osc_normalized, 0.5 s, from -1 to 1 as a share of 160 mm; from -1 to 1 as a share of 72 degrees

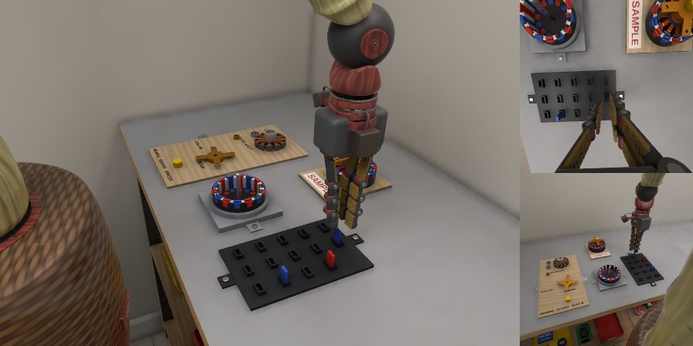R 545 48 65, 0 1 -100, 96 27 0, 14. Camera 335 -479 471, 13 85 -51, 99 -16 -1

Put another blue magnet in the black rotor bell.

[0.006, -0.005, -0.049, 0.000, 0.000, -0.002, 0.79]
